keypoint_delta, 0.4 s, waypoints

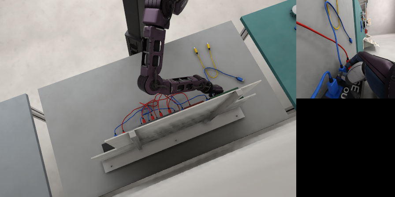R 346 1160 364, 28 80 -53, 84 6 54, 2, tips 19 30 103, 13 51 106, 6 38 53, -9 36 47, -18 35 43. Base. Camera 2058, -2 95 30, 100 2 0

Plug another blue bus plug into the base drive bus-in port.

R499502502504500501498498495t498514494i503482493r500499500l500500500 B500500500
